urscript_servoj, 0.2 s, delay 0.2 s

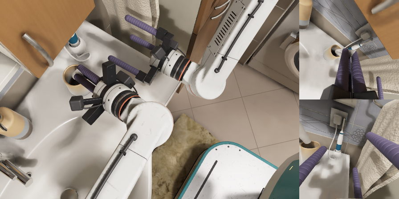R joints 118 35 34 132 -43 105 37, 646 -153 146, 100 3 -2, 3 -45 89, 116. L joints 110 32 72 122 9 86 135, 661 2 208, 89 -14 -44, 31 -53 79, 10. Torso joints 645. Camera 385 134 912, 14 -22 -96, -84 -54 0
servoj([2.0553, 0.6120, 0.5915, 2.2992, -0.7550, 1.8376, 0.6490]) # right
rq_move(0) # right
servoj([1.9271, 0.5591, 1.2595, 2.1340, 0.1617, 1.5032, 2.3528]) # left
rq_move(233) # left
set_torso([0.645])

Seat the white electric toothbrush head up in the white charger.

rq_move(255) # left
